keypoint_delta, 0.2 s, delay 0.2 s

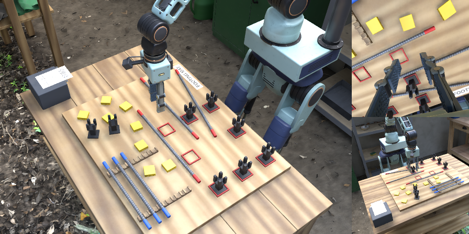R -58 916 916, 1 100 0, -41 0 91, 44. Base. Camera 1893, 0 73 68, 100 0 0

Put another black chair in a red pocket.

R406508479489500491508500507 B500500500
